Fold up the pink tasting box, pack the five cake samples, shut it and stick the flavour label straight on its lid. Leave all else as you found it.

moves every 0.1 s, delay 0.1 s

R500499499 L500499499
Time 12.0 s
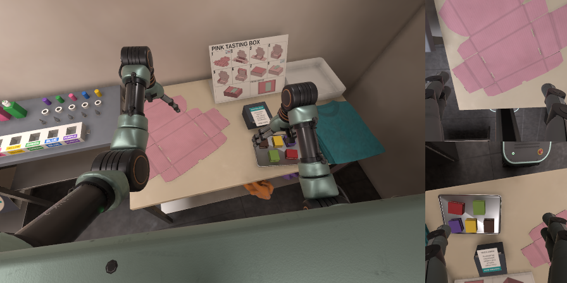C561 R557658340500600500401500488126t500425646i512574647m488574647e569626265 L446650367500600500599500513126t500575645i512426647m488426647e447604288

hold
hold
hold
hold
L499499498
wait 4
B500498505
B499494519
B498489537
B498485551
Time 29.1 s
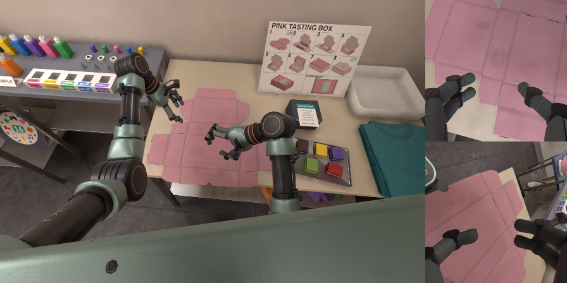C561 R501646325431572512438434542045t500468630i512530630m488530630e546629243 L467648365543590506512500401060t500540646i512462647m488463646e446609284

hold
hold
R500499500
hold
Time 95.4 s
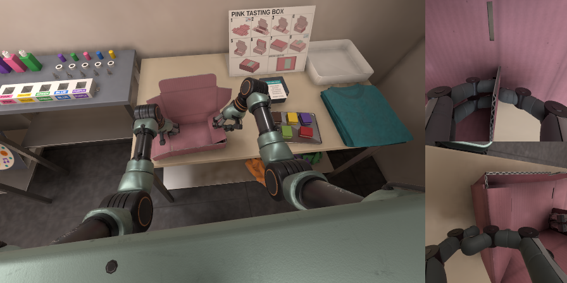C560 R507672361456589492412455485012t500469639i512478598m488516648e546617287 L450684365508595530401512491000t500510627i512495629m488494630e448620269

Rm500492496
Rm500499497
Rm500505498
R501502501497505496500m500507498
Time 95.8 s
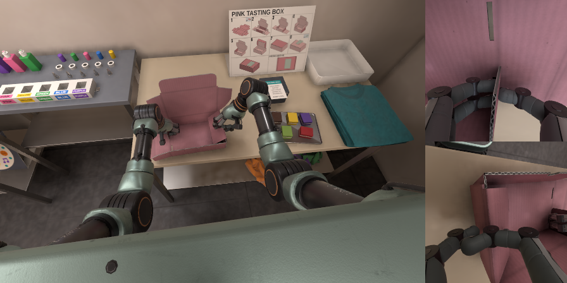C560 R507672361456589492412455485011t500469639i512478598m488515648e546617287 L451684365509595530401512491000t500510628i512495629m488494630e448620268

R500502501494510492500m500506498
R498502502493512489500m500501498
R498502502493513488500m500496499
R498502502494514489500m500489500
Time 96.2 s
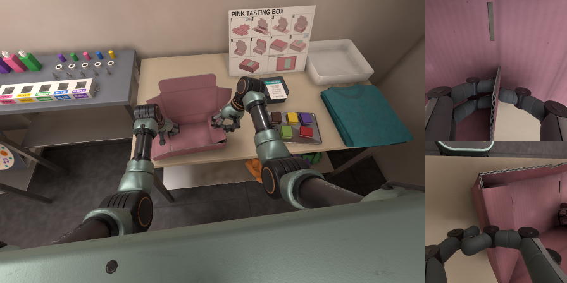C560 R507672361463592490407463499015t500469639i512478598m488523645e543616289 L450684365508595530401512491000t500510628i512495629m488494630e448620268

R500503502494515490500m500491502
R501503503495516491500m500491502
R502504503496516491500m500491502
R503504504496517492500m500487499
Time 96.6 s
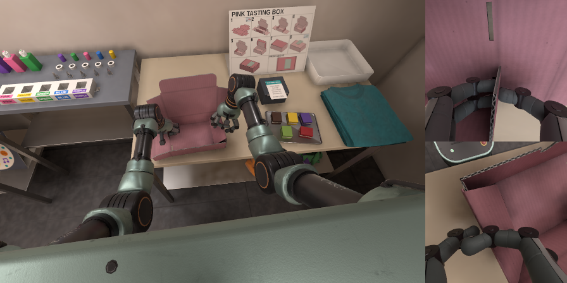C560 R507673362474596489405476521015t500469639i512478598m488522648e539613291 L451684365509595530401512491000t500510628i512495629m488494630e449620269

R504505503496518494500m500484497
R505506503496519496500
R505506503495519496500
R505505504495520496500t500504499
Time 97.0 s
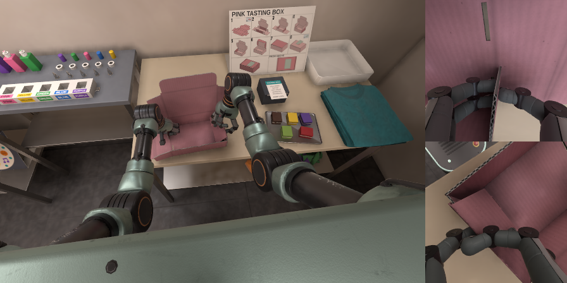C560 R507673363478597490411484544018t500466639i512478598m488524651e538612293 L451684365509595530401512492000t500510628i512495629m488494630e449620269

R505505504495521496500t500506498m501482495
R505506504495523496500t500509498m502479494
R505506503495523495500m503475494
R505506502496518496500t500510498m500478495
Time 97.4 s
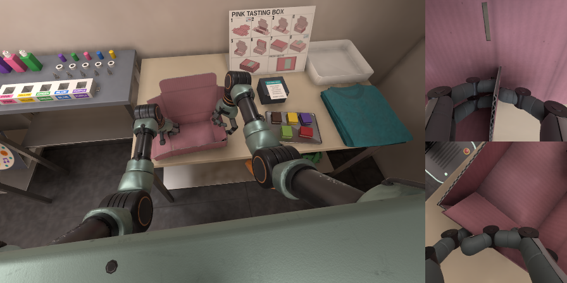C560 R506672365477597489423489563028t500459640i512478598m488530651e538611294 L451684366509595530401512492000t500510628i512495629m488494631e449620269

R505506502498512496500
hold
hold
R505510502498509497500
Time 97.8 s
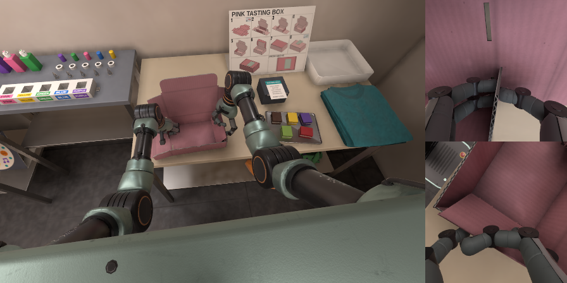C560 R506672365477597489428491568031t500456640i512478598m488530651e538611294 L451684366509595531401512492000t500510628i512495629m488494631e449619269

R505514502499507497500 Li500507498m500510495
R505518501499505497500
R505521501499504497500
R505525501498502497500
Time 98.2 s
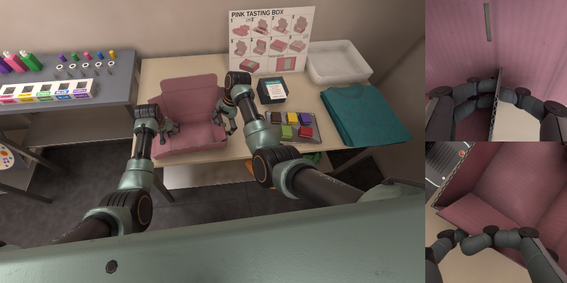C560 R506673366477597490426489567031t500455640i512478598m488528651e538611295 L451684367509595531401512492000t500510629i512495630m488494631e448619271

R505527500498502497500
R506526499
hold
R506522499497505497500
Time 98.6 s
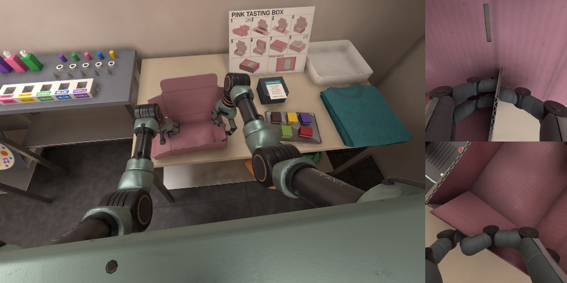C560 R506674367477597491424488564031t500456639i512478598m488529650e538610296 L451684367509595531401512492000t500510629i512495630m488494631e448619271

hold
hold
R506516498497500497500
R505511497499494498500
